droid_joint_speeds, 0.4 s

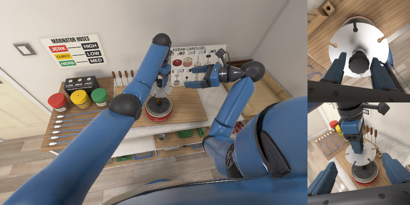R joints 44 21 128 73 -114 146, 476 -331 1278, 62 61 -49, 70 -71 0, 94. L joints -41 69 36 0 -105 160, 583 -223 1179, -1 0 -100, -87 -48 1, 52. Torso joints 793. Base. Camera 100 -24 1709, 56 -19 -81, -32 -95 0

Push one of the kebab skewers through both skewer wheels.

[-0.01, 0.00, 0.00, -0.01, 0.00, 0.01, 0.00, 0.13, -0.16, 0.55, 0.01, -0.19, 0.01, 0.48, 0.000, 0.000, 0.000, 0.000]
